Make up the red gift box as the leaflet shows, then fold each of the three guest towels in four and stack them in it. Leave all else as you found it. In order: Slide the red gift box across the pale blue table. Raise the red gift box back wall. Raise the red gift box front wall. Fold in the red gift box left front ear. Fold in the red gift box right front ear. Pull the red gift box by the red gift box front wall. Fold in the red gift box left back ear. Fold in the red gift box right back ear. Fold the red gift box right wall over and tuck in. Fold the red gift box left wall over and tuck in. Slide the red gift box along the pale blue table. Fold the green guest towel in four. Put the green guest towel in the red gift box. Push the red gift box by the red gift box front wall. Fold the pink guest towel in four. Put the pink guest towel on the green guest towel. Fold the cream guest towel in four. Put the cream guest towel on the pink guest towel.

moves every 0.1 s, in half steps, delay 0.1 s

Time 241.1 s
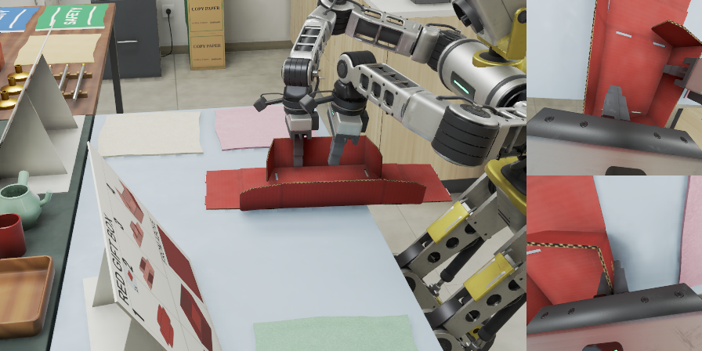C528 R520683601501600493494507600002e544615671 L539660561491598517497483598000e581616490

L550498454507500481500
L551504452507500481500e546510462
L554508453506500482500
L554508455506500482500
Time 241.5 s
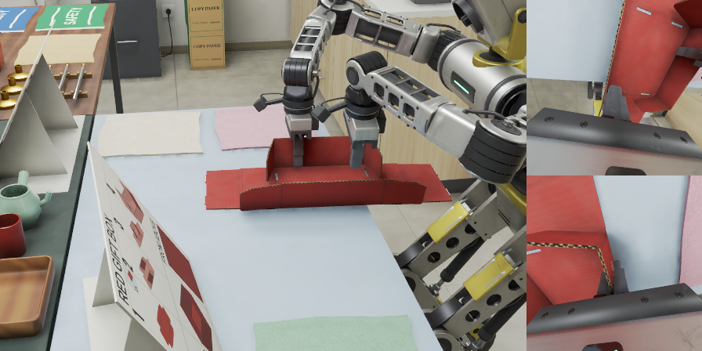C528 R520683601501600493494507600002e544615671 L549660552502597522494478597000e591618481

L555520463504500483500
L552532472503500485500
L553540479501500486500
L553546485500500487500
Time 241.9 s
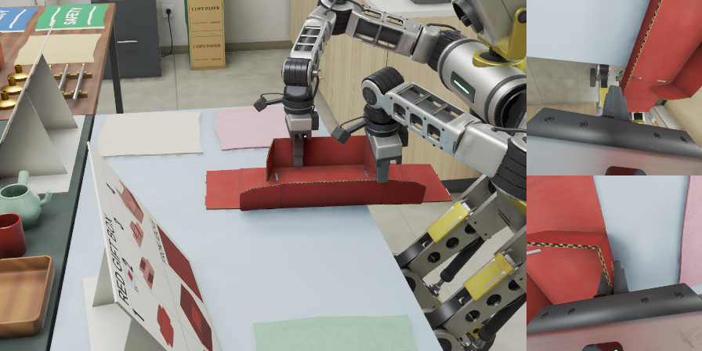C528 R520683601501600493494507600002e544615671 L562666544514596525491476597000e600624475

L548550492500500490500
L537552501501500492500
L523544509
L513534513
